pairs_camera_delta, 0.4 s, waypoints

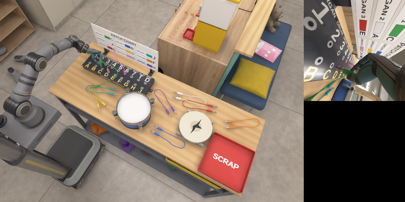R -356 -264 1418, 35 91 22, 90 -39 20, 3, tips 14 28 104, 13 49 105, 5 38 53. Base. Camera 1259, 0 -45 -89

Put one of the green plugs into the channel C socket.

position x=+0 y=+5 z=+13 rotation rx=+0.1 ry=-0.1 rz=-0.1 grip=-3 thumb thumb_x=+1 thumb_y=+11 thumb_z=-3 index index_x=+2 index_y=-12 index_z=-4 middle middle_x=+0 middle_y=+0 middle_z=+0 | base forward=+1 left=+0 turn_left=+0.0
